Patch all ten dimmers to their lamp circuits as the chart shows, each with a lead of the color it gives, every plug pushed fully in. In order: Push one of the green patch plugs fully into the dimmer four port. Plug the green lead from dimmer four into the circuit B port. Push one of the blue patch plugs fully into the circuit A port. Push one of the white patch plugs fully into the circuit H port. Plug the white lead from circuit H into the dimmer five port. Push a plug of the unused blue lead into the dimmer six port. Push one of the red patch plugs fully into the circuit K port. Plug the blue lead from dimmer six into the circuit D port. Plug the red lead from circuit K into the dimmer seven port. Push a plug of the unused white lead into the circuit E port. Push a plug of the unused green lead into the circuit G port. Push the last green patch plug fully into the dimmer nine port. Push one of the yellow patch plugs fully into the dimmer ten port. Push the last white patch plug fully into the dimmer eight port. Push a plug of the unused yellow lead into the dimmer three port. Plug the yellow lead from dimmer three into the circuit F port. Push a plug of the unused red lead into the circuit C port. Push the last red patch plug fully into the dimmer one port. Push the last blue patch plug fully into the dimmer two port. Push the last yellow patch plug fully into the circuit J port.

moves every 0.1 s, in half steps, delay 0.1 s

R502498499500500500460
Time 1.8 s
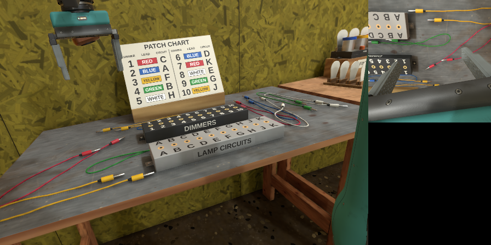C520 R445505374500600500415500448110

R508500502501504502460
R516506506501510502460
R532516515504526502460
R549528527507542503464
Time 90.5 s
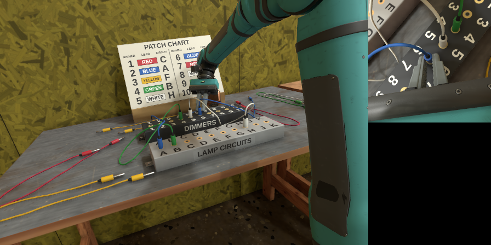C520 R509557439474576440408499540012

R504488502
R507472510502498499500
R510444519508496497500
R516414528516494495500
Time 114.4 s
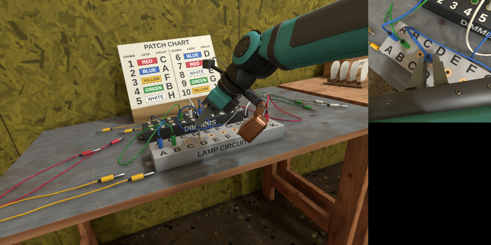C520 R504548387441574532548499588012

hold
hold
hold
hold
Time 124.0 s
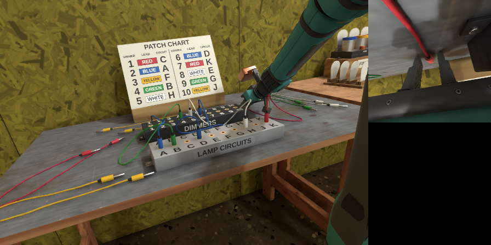C520 R561569475470564571408500462028

hold
hold
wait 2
R499486498496500498500
R498470497489500495500
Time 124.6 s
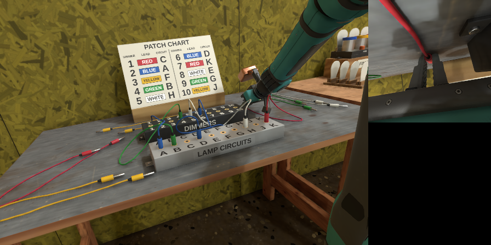C520 R561569475470564571408500462011

R498448494480502492500
R499428491475504490500
R501408487468508488500
R503384479461514485500
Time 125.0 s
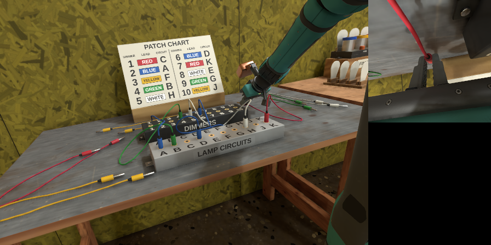C520 R561563474473571565408499462011

R507360467455520482500
R509346456450526483500
R510348446448528484500
R509366434450530485500
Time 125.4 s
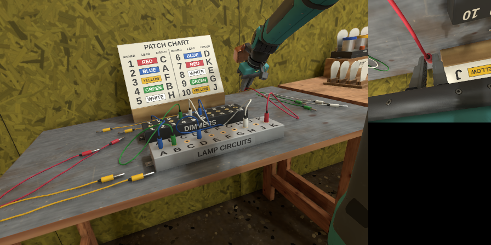C520 R561544471483585549405499470011

R508392421452528489500
R503428407456526491500
R490458398458524494500
R463482390455526496500
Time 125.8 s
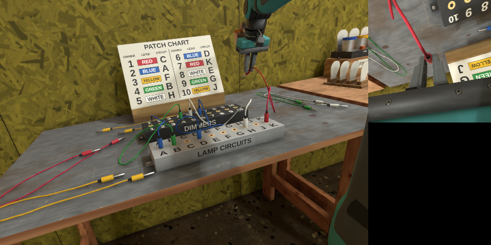C520 R562526460496596527401500485011

R435494387451528499500
R403498389447528499500
R381498396446528502500
R364500407446528505500
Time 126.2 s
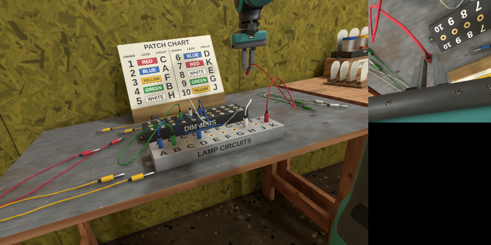C520 R555524443500600504400500500011

R362500426447530506500
R370500452448528508500
R385500485452526510500
R406502521456524513500
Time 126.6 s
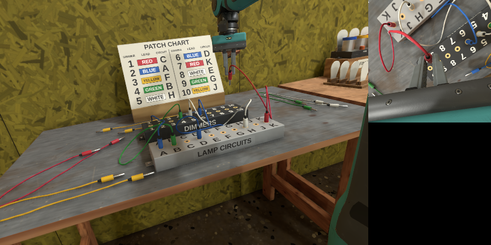C520 R535524431497597477401501516011

R425512547460522512500
R443530559461522514500
R459554554463522513500
R472582538464522514500
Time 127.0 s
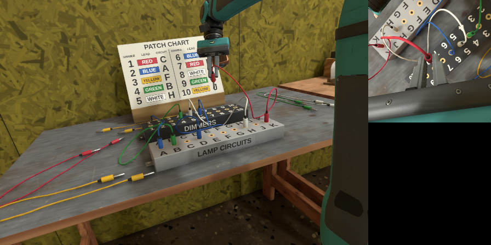C520 R522525436487589456404500528011

R482598524470518513500
R491598511478514510500
R494584506486510507500
R497558499
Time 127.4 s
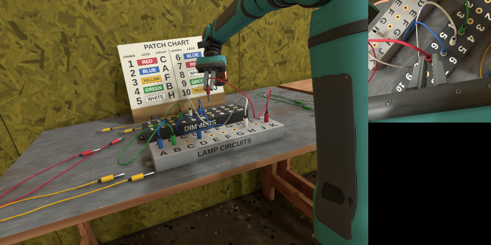C520 R518539441477579443407500538011

R499536498
R498518497
hold
hold
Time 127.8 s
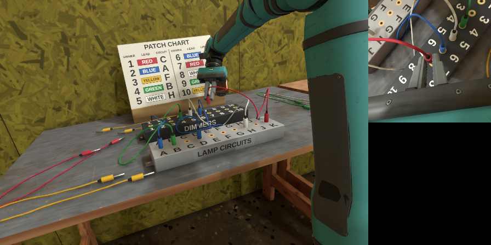C520 R518547442474576441409500540011

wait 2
R501500497
R502504499499500498500
R502510499
R502512499
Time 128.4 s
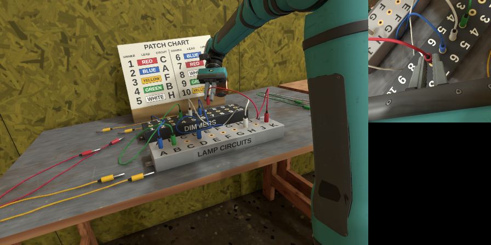C520 R518548442474576441408500540011

R501512497
R501512497
R499512498
R499514498
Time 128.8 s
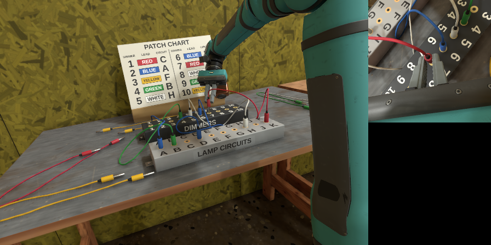C520 R518550442474576441408500540011

R499512498
R499512498
R501512497
R501514497
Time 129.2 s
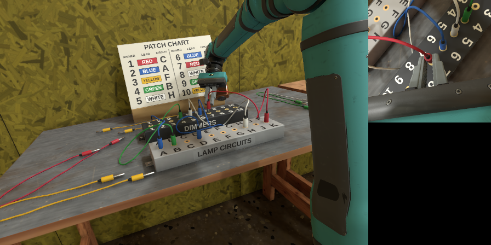C520 R518552442474576441408501540011

R501514497
R499514498
R499514498
R499516498
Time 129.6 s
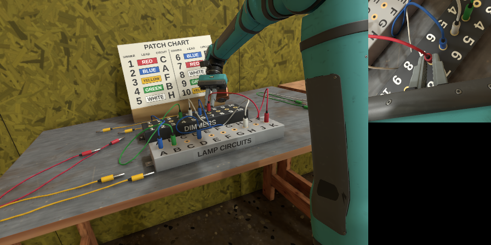C520 R518554442474576441409500540011

R501518497
R501518497
R499518496
R499518496
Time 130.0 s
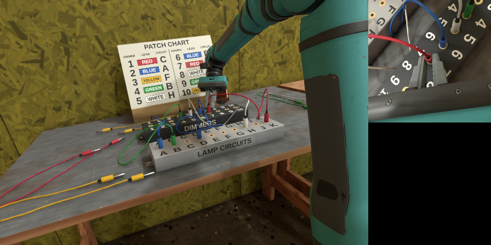C520 R518556442474576440409500540011

R499518496
R499522496
R499524496
R499498498500500500500
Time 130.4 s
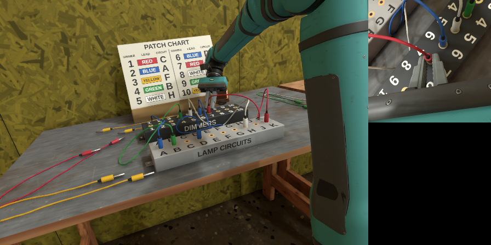C520 R518557442474576440409500540011

R499498498502500499500
hold
hold
hold
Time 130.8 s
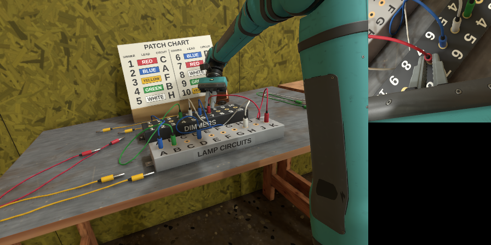C520 R518557442474575440408501540011

hold
R501498497503500501510
R502496499503500501506
R504486502
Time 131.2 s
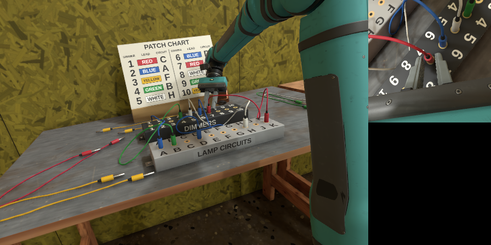C520 R518557442474576440408500540021

R507470510503500501500
R511440517508504497500
R517410522514508493500
R522380519526516488500
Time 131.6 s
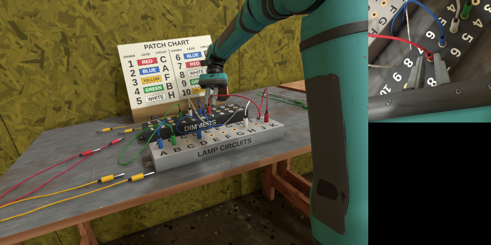C520 R519552444474577442409500541017

R529364512534524482500
R539372505537530480500
R554390502534534480500
R579414503532538479500
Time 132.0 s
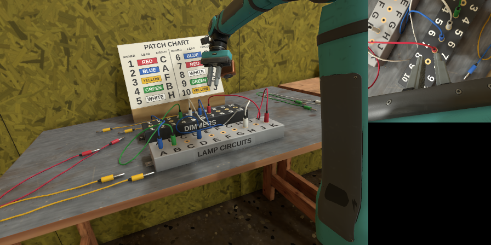C520 R524532446475588460415500552017

R606432504529544478500
R634450503526550478500
R651464503522554478500
R661480501517554479500
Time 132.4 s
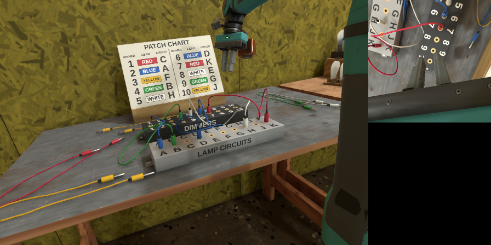C520 R540522447478595479429499571017

R665490503514554481500
R667496502511554481500
R670498503511554481500
R670498503509554477500
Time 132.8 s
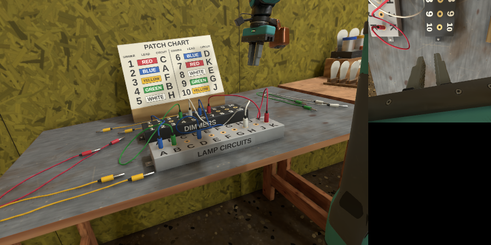C520 R566520448483598492453499588017

R670500503507554478500
R670500503506554477500
R670500503505554478500
R667502502502554477500
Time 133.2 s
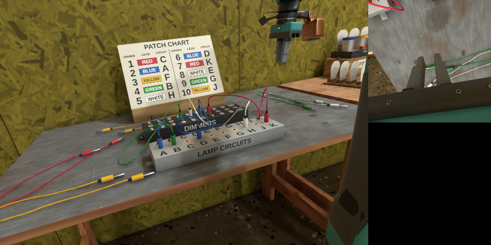C520 R592520449493600500481499598017

R663508503501554476500
R655522503498556475500
R648536503497556473500
R635556502495556474500
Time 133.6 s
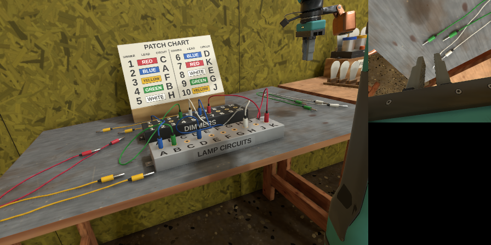C520 R617522450505600501510499599017

R624574502492554474500
R605594500491554475500
R589610501490552473500
R569618500488548474500
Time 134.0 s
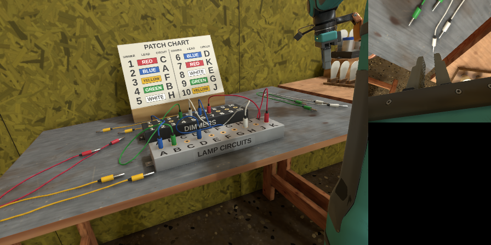C520 R637533451518598493539499592017

R553618501487542477500
R535596498489532483500
R523570499492524488500
R511538498
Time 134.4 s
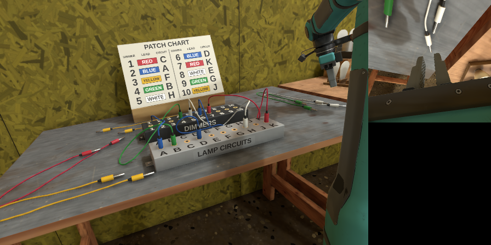C520 R645551451526595482558499581017

hold
R501504497
hold
hold
R501502497495500496510
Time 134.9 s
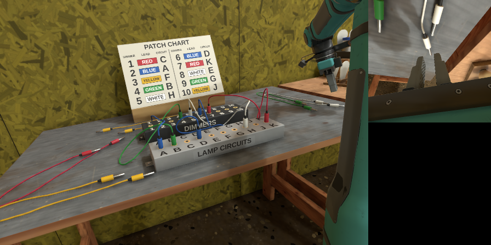C520 R646554451527594480562499579017

R501508494488500489500
R503518493476500475500
R504530492467498462500
R505544489460498450500
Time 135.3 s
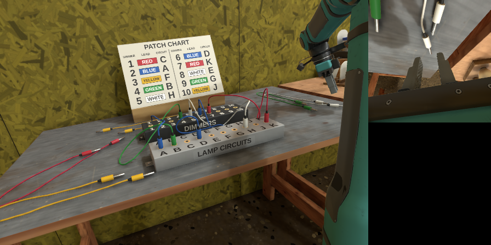C520 R646556450534590473562500579027

R504554492459498445500
R504554492465498454500
R504548495475498466500
R501536494484498479500
